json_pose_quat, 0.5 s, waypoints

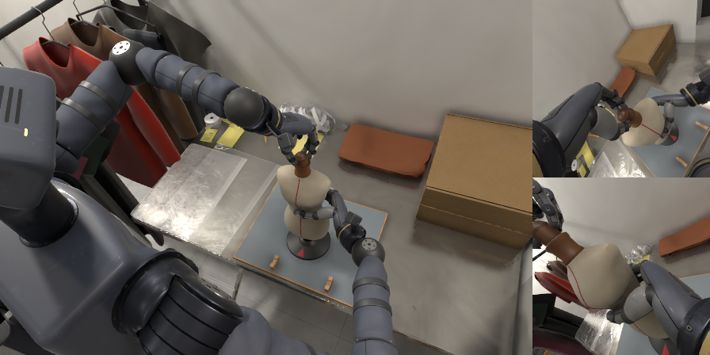R 494 -101 231, -19 97 -17, 98 19 1, 70, tips 15 4 125, 21 89 126, 4 88 125, -13 86 121, -28 106 101. L 497 -98 394, 0 1 -100, -95 32 0, 20, tips 16 -29 124, 24 -65 125, 5 -63 125, -10 -40 59, -21 -40 54. Base. Camera 44 -444 1005, 45 47 -76, 59 -79 -14
{"right": {"position": [0.494, -0.101, 0.231], "rotation": [0.495, -0.485, -0.593, -0.410], "gripper": 0.070, "thumb": [0.015, 0.004, 0.125], "index": [0.021, 0.089, 0.126], "middle": [0.004, 0.088, 0.125], "ring": [-0.013, 0.086, 0.121], "little": [-0.028, 0.106, 0.101]}, "left": {"position": [0.497, -0.098, 0.394], "rotation": [0.001, -0.583, 0.813, 0.003], "gripper": 0.020, "thumb": [0.016, -0.029, 0.124], "index": [0.024, -0.065, 0.125], "middle": [0.005, -0.063, 0.125], "ring": [-0.010, -0.040, 0.059], "little": [-0.021, -0.040, 0.054]}, "base": [0.000, 0.000, 0.000]}

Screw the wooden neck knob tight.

{"right": {"rotation": [0.497, -0.486, -0.595, -0.404], "gripper": 0.055, "thumb": [0.016, 0.023, 0.124], "index": [0.021, 0.079, 0.125], "middle": [0.005, 0.082, 0.125], "ring": [-0.013, 0.084, 0.121], "little": [-0.028, 0.107, 0.101]}, "left": {"rotation": [0.000, -0.154, 0.988, 0.001], "gripper": 0.005, "thumb": [0.018, -0.054, 0.114], "index": [0.022, -0.052, 0.121], "middle": [0.005, -0.051, 0.120], "ring": [-0.010, -0.041, 0.057], "little": [-0.022, -0.042, 0.051]}, "base": [0.000, 0.000, -0.001]}
